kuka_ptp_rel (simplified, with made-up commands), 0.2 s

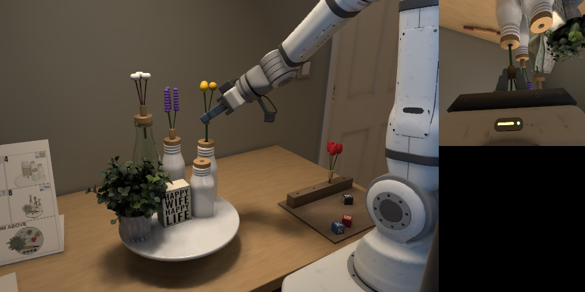R joints -2 1 131 87 28 -110, 545 124 329, 63 50 -60, -62 79 0, 15. Torso joints 561. Base. Camera -209 559 591, 79 -49 -37, -53 -85 0

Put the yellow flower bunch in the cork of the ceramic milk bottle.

PTP_REL {A1 -0.01, A2 2.11, A3 1.71, A4 7.20, A5 0.10, A6 -8.14}
GRIP(7.9)
